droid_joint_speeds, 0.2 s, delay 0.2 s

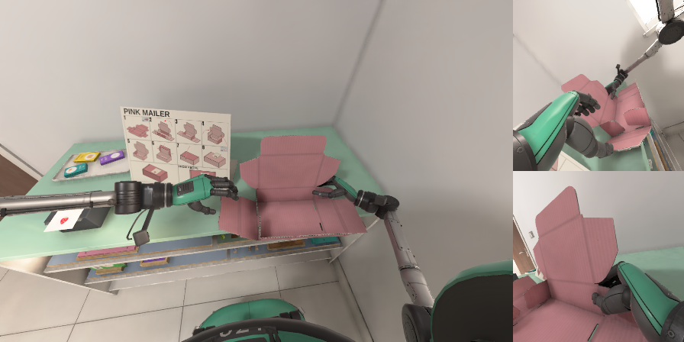R joints 5 20 21 75 102 -71 -40, 468 -290 53, 14 87 -47, 93 4 36, 4, tips 16 44 122, 22 63 127, 4 64 125, -12 65 121, -28 67 109. L joints 103 56 -133 115 26 23 43, 396 41 149, 11 -55 -83, -15 82 -56, 70, tips 15 -4 125, 21 -89 125, 4 -89 125, -12 -90 122, -27 -91 108. Torso joints 278. Base. Head -8 42. Camera 121 -12 572, 67 -10 -73, -14 -99 1

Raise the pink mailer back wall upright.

[0.00, 0.01, 0.00, 0.03, 0.00, 0.00, 0.03, 1.00, 0.000, 0.000, 0.000, 0.000, 0.000, 0.000, 0.000, 0.000, 0.000, 0.000, 0.000, 0.000, 0.000, 0.000, 0.000, -0.01, 0.03, 0.03, -0.04, -0.08, 0.11, 0.06, 0.27, 0.000, 0.000, 0.000, 0.000, 0.000, 0.000, 0.000, 0.000, 0.000, 0.000, 0.000, 0.000, 0.000, 0.000, 0.000, -0.009, 0.000, 0.000, 0.00, 0.00, 0.00]
